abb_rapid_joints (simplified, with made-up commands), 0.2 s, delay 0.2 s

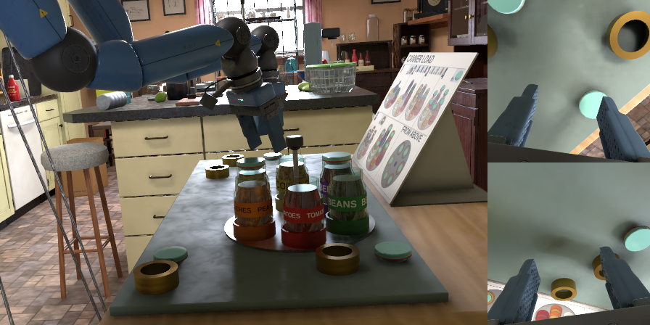R joints -41 23 78 -1 -82 1, 506 156 110, 24 20 -95, -65 76 0, 66. L joints 24 19 83 0 -102 6, 514 406 94, 0 -1 -100, -49 87 -1, 65. Torso joints 815. Base. Camera 511 -881 290, -5 98 -20, 100 4 -7
T_ROB_R: MoveAbsJ [-41.3,23.0,77.6,-0.5,-82.3,1.0], v10, fine, tool0;
T_ROB_R: g_MoveTo 66.3;
T_ROB_L: MoveAbsJ [23.8,19.3,82.5,0.3,-101.7,5.9], v10, fine, tool0;
T_ROB_L: g_MoveTo 65.3;
Set_torso [815.1];
Set_base [0.0,0.0,0.0];

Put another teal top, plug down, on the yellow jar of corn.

T_ROB_R: MoveAbsJ [-50.0,27.0,65.8,-0.1,-70.4,0.2], v300, fine, tool0;
T_ROB_L: MoveAbsJ [29.3,24.2,73.5,0.1,-97.2,0.3], v200, fine, tool0;
Set_base [0.0,0.1,0.0];
